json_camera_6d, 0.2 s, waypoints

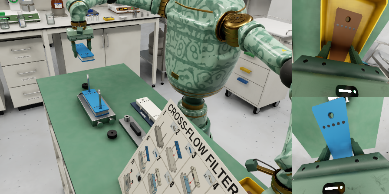R -304 -210 1136, -2 86 51, -87 23 -42, 58. L 315 313 599, -2 85 52, 86 -25 44, 56. Base. Camera 591, 3 -85 -52
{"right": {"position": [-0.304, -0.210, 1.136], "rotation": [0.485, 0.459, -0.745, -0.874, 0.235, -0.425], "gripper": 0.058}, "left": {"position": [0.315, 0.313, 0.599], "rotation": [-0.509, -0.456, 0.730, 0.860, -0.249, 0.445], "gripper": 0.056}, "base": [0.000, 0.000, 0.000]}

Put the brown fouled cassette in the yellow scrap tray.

{"right": {"position": [-0.304, -0.210, 1.135], "rotation": [0.485, 0.459, -0.744, -0.874, 0.235, -0.425], "gripper": 0.048}, "left": {"position": [0.316, 0.315, 0.600], "rotation": [-0.509, -0.459, 0.728, 0.861, -0.255, 0.441], "gripper": 0.071}, "base": [0.000, 0.000, 0.000]}
